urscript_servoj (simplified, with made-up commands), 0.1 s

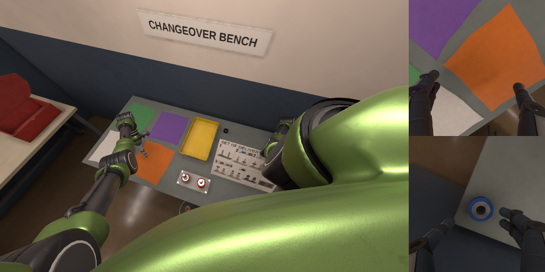R joints 61 27 46 -35 -45 -122, 324 -741 53, 0 0 -100, 17 99 0, 79, tips 0 -48 146, 12 47 146, -12 48 147. L joints 0 39 37 0 -116 0, 599 220 123, 0 0 -100, -100 0 0, 126, tips 0 75 145, 12 -74 147, -12 -74 147. Torso joints 845. Base. Head -22 62. Camera 94 -27 981, 43 -17 -88, -37 -93 0
right: servoj([1.0583, 0.4634, 0.7990, -0.6083, -0.7846, -2.1212])
right: rq_move(96)
right: set_thumb([0.000, -0.048, 0.146])
right: set_index([0.012, 0.047, 0.146])
right: set_middle([-0.012, 0.048, 0.147])
left: servoj([0.0002, 0.6791, 0.6420, -0.0001, -2.0190, -0.0004])
left: rq_move(0)
left: set_thumb([0.000, 0.075, 0.145])
left: set_index([0.012, -0.074, 0.147])
left: set_middle([-0.012, -0.074, 0.147])
set_torso([0.845])
set_base([0.000, 0.000, 0.0000])
set_head([-0.3825, 1.0830])

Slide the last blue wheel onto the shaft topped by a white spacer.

right: servoj([1.0599, 0.4708, 0.7659, -0.6224, -0.7629, -2.1024])
right: rq_move(94)
set_base([0.000, 0.000, 0.0003])
